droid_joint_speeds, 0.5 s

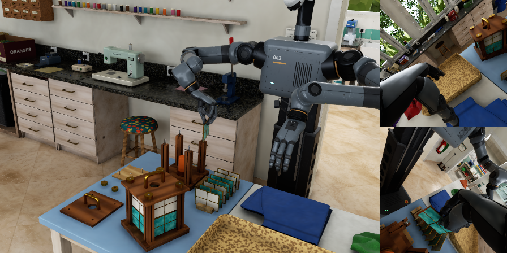R joints 0 80 -1 128 118 -76 -77, 397 -246 287, 14 10 -98, -33 94 5, 0, tips 16 40 123, 24 53 125, 6 53 124, -14 43 56. L joints 55 65 -53 114 -130 74 -119, 539 122 282, 0 0 -100, -100 0 0, 96, tips 17 13 122, 29 -106 123, 6 -107 125, -18 -107 121. Torso joints 787. Base. Camera 1637 427 824, -79 -48 -37, -53 85 3

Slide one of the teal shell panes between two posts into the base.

[-0.28, 0.02, 0.20, -0.07, -0.06, 0.19, 0.13, 1.00, 0.000, 0.000, 0.000, 0.000, 0.000, 0.000, 0.000, 0.000, 0.000, 0.000, 0.000, 0.000, 0.00, 0.00, 0.00, 0.00, 0.00, 0.00, 0.00, 0.00, 0.000, 0.000, 0.000, 0.000, 0.000, 0.000, 0.000, 0.000, 0.000, 0.000, 0.000, 0.000, 0.000, 0.000, 0.000, 0.000]
